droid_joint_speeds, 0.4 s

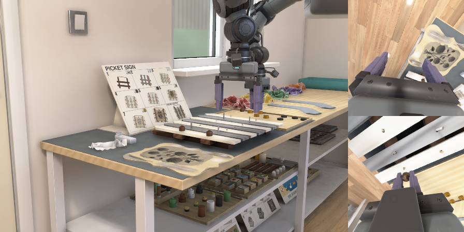R joints 64 53 -110 127 -65 -36 110, 244 -228 98, 0 0 -100, 76 -65 0, 21. L joints 93 68 -125 135 -65 -21 51, 278 306 182, 0 0 -100, 98 -18 0, 94. Torso joints 594. Base. Camera 195 1368 354, 24 -95 -19, -97 -24 0

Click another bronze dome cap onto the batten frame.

[-0.11, -0.06, -0.02, -0.15, 0.15, -0.06, -0.13, 0.91, 0.00, 0.00, 0.00, 0.00, 0.00, 0.00, 0.00, 0.00, 0.000, 0.000, 0.000, 0.000]
